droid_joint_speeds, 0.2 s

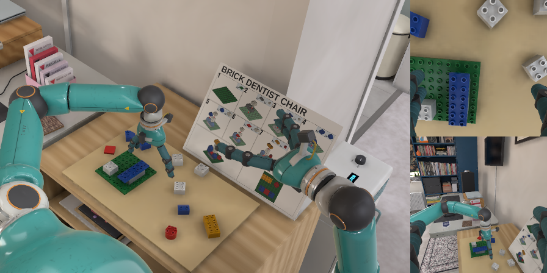R joints 95 49 24 125 100 -86 108, 389 -118 502, 31 95 -7, 95 -31 3, 126, tips 0 -75 146, 12 74 147, -12 74 147. L joints 107 74 -67 102 -90 89 -43, 555 241 81, 8 2 -100, -11 -99 -3, 126, tips 0 74 145, 12 -73 147, -12 -73 147. Torso joints 326. Base. Camera -302 -397 1140, 65 36 -67, 55 -83 9

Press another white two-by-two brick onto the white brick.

[0.00, 0.00, 0.00, 0.00, 0.00, 0.00, 0.00, 0.00, 0.000, 0.000, 0.000, 0.000, 0.000, 0.000, 0.000, 0.000, 0.000, 0.03, -0.07, 0.00, -0.08, -0.01, 0.02, -0.02, 0.06, 0.000, -0.053, -0.001, 0.000, 0.048, 0.001, 0.000, 0.042, 0.001, 0.000, 0.000, 0.000, 0.00]
